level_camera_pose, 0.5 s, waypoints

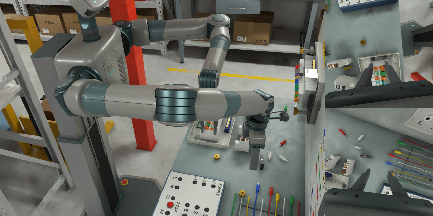R 248 867 790, 0 100 1, -17 1 -99, 64. L 116 912 1014, 0 100 0, -94 0 33, 44. Base. Camera 977, -6 61 79, 100 9 0
R562717448500600501483501401064 L529728504500600500406500533044 B500500500

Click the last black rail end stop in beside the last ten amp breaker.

R571721461 L529726504500600500406500533058
